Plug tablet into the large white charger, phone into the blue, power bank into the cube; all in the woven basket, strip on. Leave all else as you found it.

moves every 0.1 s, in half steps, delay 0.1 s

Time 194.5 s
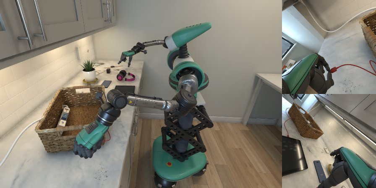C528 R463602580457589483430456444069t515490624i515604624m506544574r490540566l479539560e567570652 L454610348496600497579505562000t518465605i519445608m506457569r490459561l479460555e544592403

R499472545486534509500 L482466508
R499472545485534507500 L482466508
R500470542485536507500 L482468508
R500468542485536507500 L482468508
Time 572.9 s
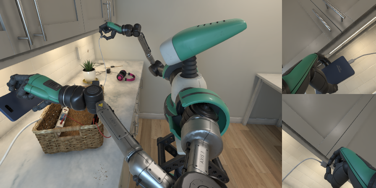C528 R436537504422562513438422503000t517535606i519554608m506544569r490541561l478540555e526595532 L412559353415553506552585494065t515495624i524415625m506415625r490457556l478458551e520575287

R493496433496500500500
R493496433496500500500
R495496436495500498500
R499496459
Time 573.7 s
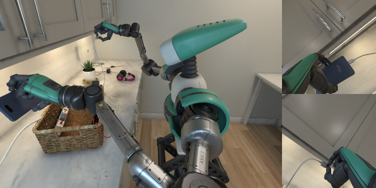C528 R435536488423563511437422506000t517535606i519554608m506544569r490541561l478540555e515592526 L412559353415552506552585494065t515495624i524415625m506415625r490457556l478458551e521575287

hold
R498500492498500501500 L505508524499500487500
R498498486 L508516551498500477500
R497498484498500501500 L511520566497500470500
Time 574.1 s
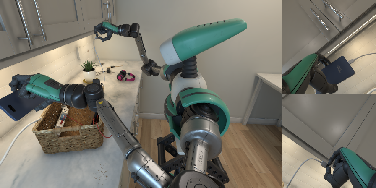C528 R434536486423563510438422506000t517535606i519554608m506544569r490541561l478540555e513592526 L413561358420559506559580493065t515495624i524415625m506415625r490457556l478458551e517573288

R495498485498500501500 L509522566497498470500
R496498482498500501500 L510522564497498470500
R498498481497500499500 L509520562497498470500
R499498483497500499500 L508522560499498470500e450466543
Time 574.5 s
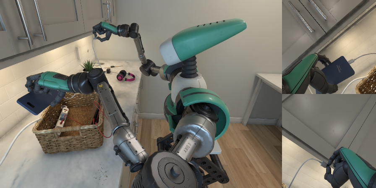C528 R433536483423563510438422507000t517535606i519554608m506544569r490541561l478540555e511592524 L414566370433574505573567493065t515495624i524415625m506415625r490457556l478458551e508569293

R499498483 L508526560499496470500
R499498483498500501500 L508528560499492470500
R496498482496500502500 L508532560501490469500
R496498482 L505534557502488471500
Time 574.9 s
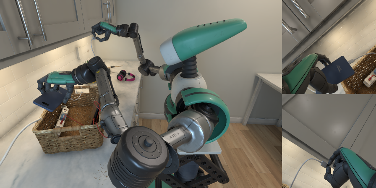C528 R433536479423563509438422509000t517535606i519554608m506544569r490541561l478540555e508591522 L417572383451587502587549496065t515495624i524415625m506415625r490457556l478458551e497563303

R496498482 L504536556502488471500
R499496483497498499500 L505538553502486471500
R499498483 L505540553504482470500e462486566
R498498481498500501500 L505540553504482470500
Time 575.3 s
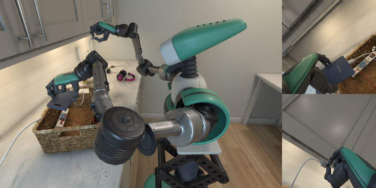C528 R432536475423563507437423510000t517535606i519554608m506544569r490541561l478540555e505590519 L418583396475597500596525508065t515495624i524415625m506415625r490457556l478458551e485560320

R496498482498500501500 L504540551503482472500
R498496481496500502500 L504542551503482472500
R499498483 L502540547503484472500
R499498489 L503524530503490483500
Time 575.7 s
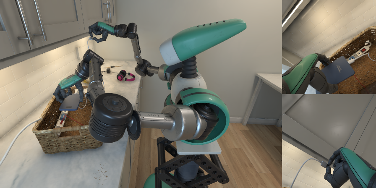C528 R431535471422563506438422511000t517535606i519554608m506544569r490541561l478540555e502590517 L420592407496600500598504520065t515495624i524415625m506415625r490457556l478458551e478560334

hold
L502496499500500500500
hold
hold
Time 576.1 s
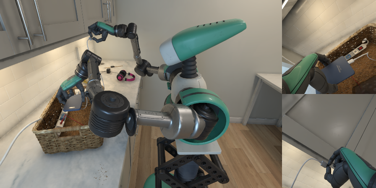C528 R431535471422563506438422511000t517535606i519554608m506544569r490541561l478540555e502590517 L420593409499600500598501522065t515495624i524415625m506415625r490457556l478458551e478560336

hold
hold
L499498498t500473497m500511498
L499498498
hold
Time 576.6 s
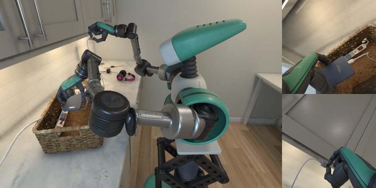C528 R431535471422563506438422511000t517535606i519554608m506544569r490541561l478540555e502590517 L420593409499600500598501522065t514495624i524415625m506415625r490457556l478458551e478561336

hold
hold
hold
R506500508 L492498526500502500500
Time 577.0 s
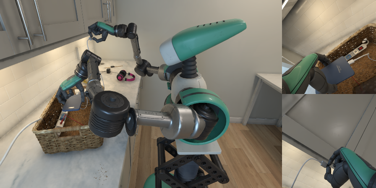C528 R431535471422563506438422511000t517535606i519554608m506544569r490541561l478540555e502590517 L420593408499600500598501522065t513495624i524415625m506414625r490457556l478458551e478561336

R511500515502500499500 L483500550501504502500t503473497m499512498
R513500523 L479502565501504502500e491494557
R511500524502500499500 L479502565501506502500
R512498521502500499500 L480500562501506502500
